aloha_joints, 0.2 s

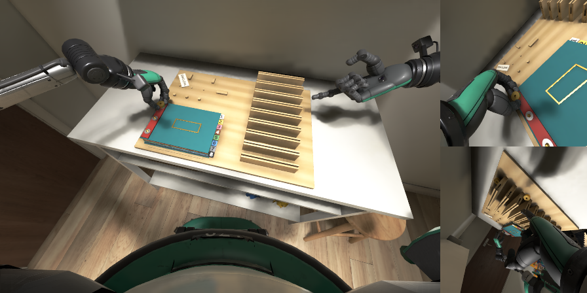R joints 25 65 -10 90 -48 79 -76, 499 -278 198, 19 95 26, 3 26 -97, 56, tips 17 21 106, 27 143 97, 6 40 64, -10 38 59, -21 38 54. L joints 68 69 -68 117 62 -56 27, 505 209 68, 0 0 -100, -91 42 0, 17, tips 15 -31 124, 24 -64 126, 6 -63 125, -10 -41 58, -21 -41 52. Torso joints 233. Base. Head 1 52. Camera 132 2 447, 49 1 -87, 2 -100 0
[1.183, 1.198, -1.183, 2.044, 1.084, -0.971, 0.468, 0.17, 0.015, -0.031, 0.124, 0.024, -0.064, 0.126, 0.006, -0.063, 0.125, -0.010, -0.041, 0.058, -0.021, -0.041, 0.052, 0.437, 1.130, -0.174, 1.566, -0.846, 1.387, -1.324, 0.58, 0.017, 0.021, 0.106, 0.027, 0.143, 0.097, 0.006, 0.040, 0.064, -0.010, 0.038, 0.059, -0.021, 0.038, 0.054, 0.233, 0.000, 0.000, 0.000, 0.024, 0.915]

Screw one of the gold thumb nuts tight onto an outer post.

[1.190, 1.183, -1.164, 1.906, 1.487, -0.927, -0.183, 0.02, 0.016, -0.042, 0.121, 0.023, -0.056, 0.124, 0.006, -0.056, 0.123, -0.010, -0.042, 0.056, -0.021, -0.041, 0.052, 0.435, 1.131, -0.172, 1.568, -0.845, 1.386, -1.324, 0.58, 0.017, 0.021, 0.106, 0.027, 0.143, 0.097, 0.005, 0.040, 0.065, -0.010, 0.038, 0.060, -0.020, 0.037, 0.054, 0.233, 0.000, 0.000, 0.000, 0.025, 0.914]
